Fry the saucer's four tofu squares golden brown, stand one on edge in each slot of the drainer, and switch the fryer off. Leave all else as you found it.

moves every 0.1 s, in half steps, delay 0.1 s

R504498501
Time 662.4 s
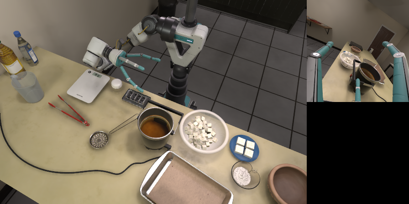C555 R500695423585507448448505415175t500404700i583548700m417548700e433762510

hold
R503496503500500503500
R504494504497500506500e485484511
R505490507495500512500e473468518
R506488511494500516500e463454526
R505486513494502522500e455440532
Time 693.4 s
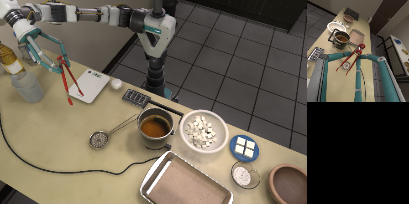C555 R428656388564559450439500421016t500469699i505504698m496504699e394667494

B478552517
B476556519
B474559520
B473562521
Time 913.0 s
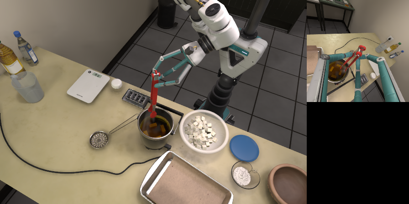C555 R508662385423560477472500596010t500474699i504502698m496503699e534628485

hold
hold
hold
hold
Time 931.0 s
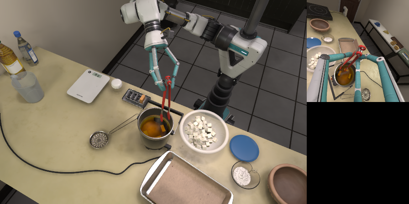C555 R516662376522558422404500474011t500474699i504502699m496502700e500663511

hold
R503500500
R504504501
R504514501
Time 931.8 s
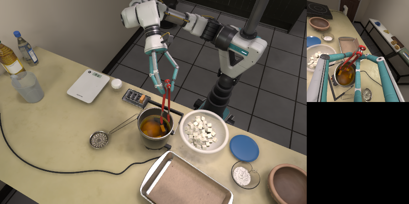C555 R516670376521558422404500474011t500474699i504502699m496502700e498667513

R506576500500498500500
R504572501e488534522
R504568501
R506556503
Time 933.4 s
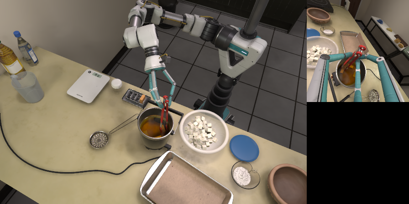C555 R516692377522558422404500473008t500476698i504501698m497501700e495676518

Rt500526491m535480479
R504494501
R504490501
R504476501
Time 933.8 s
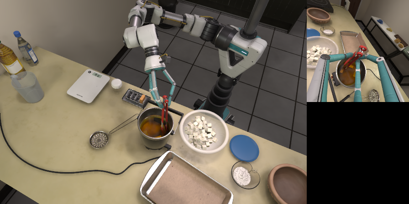C555 R516691377522558422404500473008t500477698i503502698m497502700e495676518

R504462498
R504442498
R503426500
R504410501e512462487
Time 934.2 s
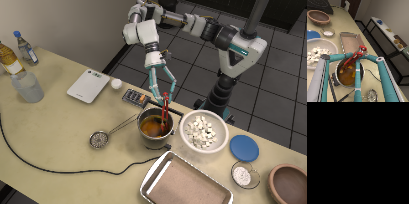C555 R516683376522558422404500473008t500477698i503502698m497502700e496673516

R504396501
R504390501
R504394501
R504408501
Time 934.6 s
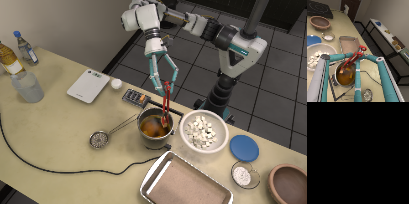C555 R516664376522558422404500473008t500477698i503502698m497502700e499665512

R504424501
R504444501
R504462501
R504478501
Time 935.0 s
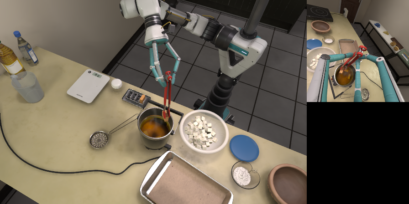C555 R516655377522558422404500473008t500477698i503502698m497502700e501661508

hold
hold
hold
hold
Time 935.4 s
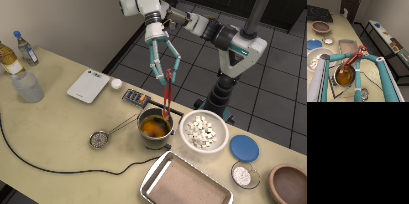C555 R517654377522558422404500473008t500477698i503502698m497502700e501660508

hold
R500498506500504500500
R497498516500508500500
R489496533500514500500
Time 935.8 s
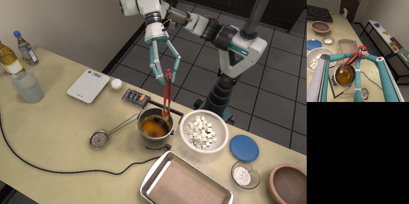C555 R516654377521558421403500475008t500477698i503502698m497502700e501660509

R484496550500520500500e499500561
R475496569499528501500e501498582
R469496585499536501500
R464496597500540500500
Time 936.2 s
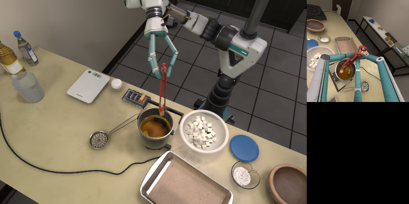C555 R510654388508558419401499490008t500477698i503502698m497502700e501659522

R461500602500544500500
R458506603500544500500
R458516603500542500500
R457530601500540500500
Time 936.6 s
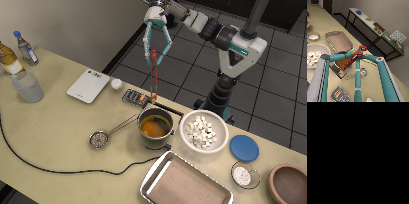C555 R500656408485557419402500518008t500477698i503502698m497502700e503662538

R457544598500536500500e508546586
R458558594500532500500e508556583
R459572593501530499500e510566584
R462582584501526499500
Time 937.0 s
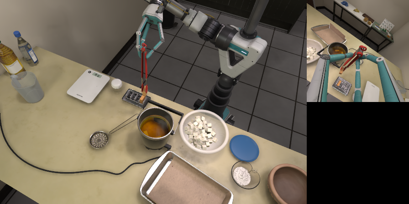C555 R492665422471557423406500535008t500477698i503502698m497502700e504670553

R464586575501522499500
R472584561501518501500
R480582549501514501500
R490570532501510501500
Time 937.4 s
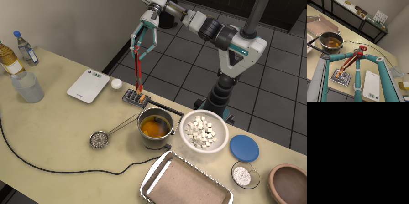C555 R485681434462557427411500546008t500477698i503502698m497502700e506683563

R495558520
R500540508
R503526503501502499500
R503512500
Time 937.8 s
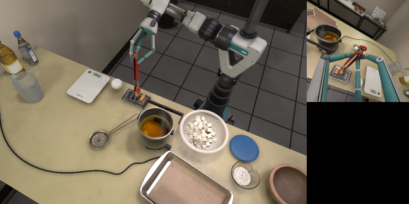C555 R484690437460557428413500548008t500477698i503502698m497502700e507689567

hold
hold
hold
hold
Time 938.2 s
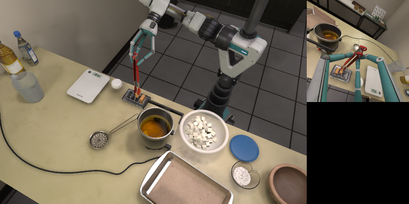C555 R484690437460558429413500549008t500477698i503502698m497502700e507689567

hold
R504500501
R506502503
R506510503
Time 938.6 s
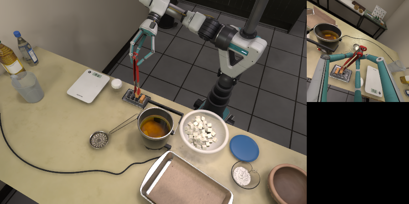C555 R484691437460558429413500549008t500477698i503502698m497502700e507689567

R506516503
R506522503500502500500
R506528503
R506530503
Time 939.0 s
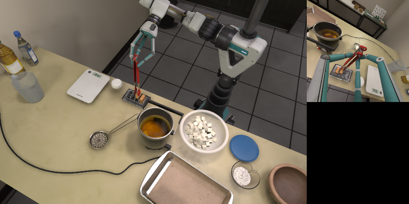C555 R484695437460558429413500549008t500477698i503502698m497502700e507691568

R504528501
R504522501
R504516501
R503510500
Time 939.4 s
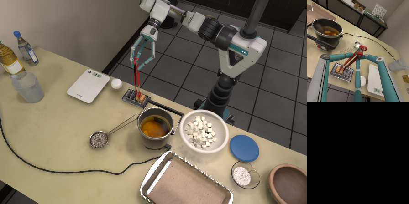C555 R484700437459558429413500550008t500477698i503502698m497502700e508693569

R503506500
hold
hold
hold
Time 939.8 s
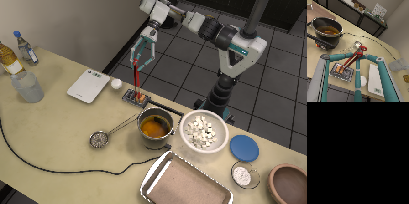C555 R484701437459558429413500550008t500477698i503502698m497502700e508694570

Rt500521494i472484485m530483483
Rt500518495i476486487m526485485
Rt500516496i478488489m524486487
Rt500514497i480489491m522487489
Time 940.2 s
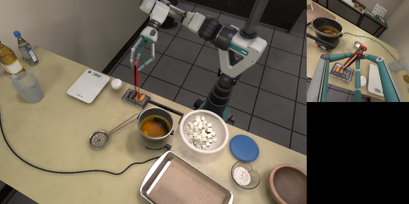C555 R484701437459558429413500550008t500476698i504502699m497502700e508694570

Rt500513497i482490491m520488490
Rt500513497i482491492m519489490
Rt500512497i483491492m519490491
Rm518490491
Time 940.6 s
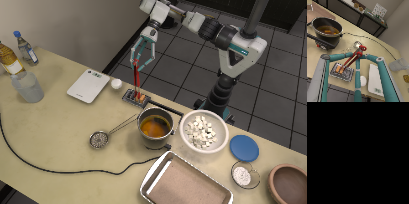C555 R484701437459558429413500550009t500475698i504501699m496502700e508694570

R504494501i484492493
R504490501t500511497
R504480501m517490492
R504468498i485492493
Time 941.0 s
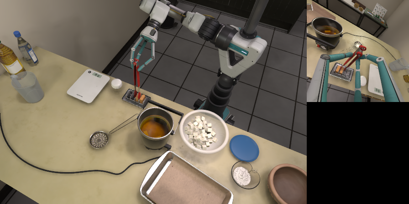C555 R484700438460558429413500550010t500475698i504502699m496502700e508693569

R508450491499504501500
R512432484499510501500
R521416471500516500500e485426454
R526402459500522500500e487398434
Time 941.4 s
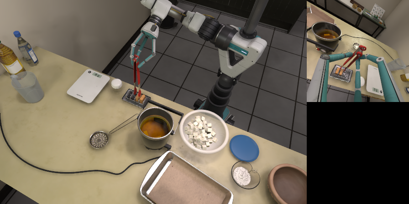C555 R485690435456558431416500554010t500475698i504502699m496502700e506686564

R536392446500530500500
R541388434500536503500
R547394421500540503500
R550406413499540501500
